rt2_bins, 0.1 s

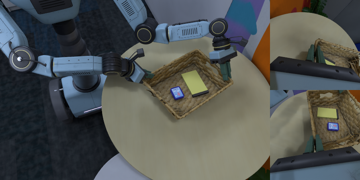R 402 294 120, -1 73 -68, 95 22 23, 8. L 522 595 121, 73 2 -68, 23 -95 22, 8. Camera 854 85 859, -47 15 -87, 33 95 -2

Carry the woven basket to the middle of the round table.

0 129 132 121 128 128 128 253 130 132 121 128 128 128 255
